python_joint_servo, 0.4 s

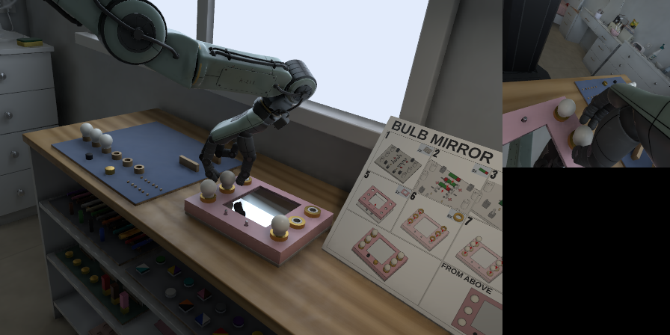R joints 21 43 37 23 -110 -141, 591 -135 74, 0 0 -100, -53 85 0, 39, tips 19 27 149, 31 85 150, 8 86 150, -14 48 80. Torso joints 693. Base. Camera -21 -716 498, 69 58 -43, 67 -74 9
arm.servo_j([0.369, 0.754, 0.648, 0.397, -1.918, -2.468])
arm.gripper.move(0.039)
arm.move_thumb(0.019, 0.027, 0.149)
arm.move_index(0.031, 0.085, 0.150)
arm.move_middle(0.008, 0.086, 0.150)
arm.move_ring(-0.014, 0.048, 0.080)
torso.move(0.693)
base.move(0.000, 0.000, 0.000)

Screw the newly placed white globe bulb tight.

arm.servo_j([0.369, 0.753, 0.650, 0.395, -1.919, -2.464])
arm.gripper.move(0.027)
arm.move_thumb(0.020, 0.031, 0.149)
arm.move_index(0.031, 0.077, 0.150)
arm.move_middle(0.008, 0.078, 0.150)
arm.move_ring(-0.014, 0.048, 0.079)
